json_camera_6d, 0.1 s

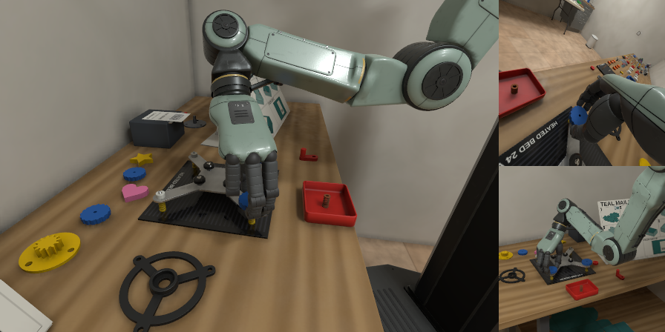R 5 51 443, -2 88 47, 25 46 -85, 44, tips 19 24 149, 31 87 150, 8 88 150, -13 48 79. Camera 317, 2 -88 -48
{"arm": {"position": [0.005, 0.051, 0.443], "rotation": [0.967, -0.103, 0.232, 0.254, 0.464, -0.849], "gripper": 0.044, "thumb": [0.019, 0.024, 0.149], "index": [0.031, 0.087, 0.150], "middle": [0.008, 0.088, 0.150], "ring": [-0.013, 0.048, 0.079]}}

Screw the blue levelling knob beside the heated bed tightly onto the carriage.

{"arm": {"position": [0.005, 0.051, 0.443], "rotation": [0.998, -0.008, 0.059, 0.056, 0.475, -0.878], "gripper": 0.027, "thumb": [0.019, 0.026, 0.148], "index": [0.031, 0.086, 0.149], "middle": [0.008, 0.087, 0.149], "ring": [-0.013, 0.048, 0.079]}}
